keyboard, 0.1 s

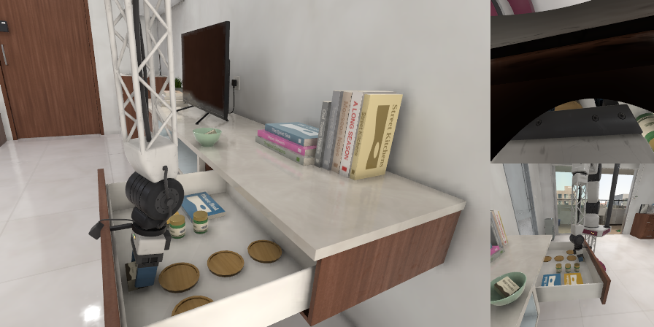R -211 443 511, -17 98 -13, -47 3 88, 58. Camera 465, 2 33 94, 100 -5 0

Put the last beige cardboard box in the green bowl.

> d2 r7 w1 x8
